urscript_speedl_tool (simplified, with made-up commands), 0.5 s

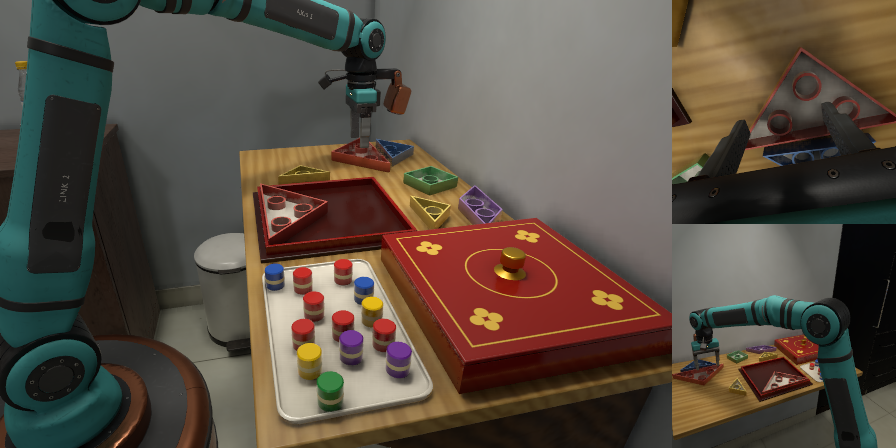R 57 300 1031, -1 100 -1, -21 1 98, 80. Camera 366, 0 46 89, 100 0 0

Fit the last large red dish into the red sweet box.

speedl(in_tool([-0.035, 0.044, 0.012, 0.00, 0.00, 0.00]), a=5)
rq_move(69)
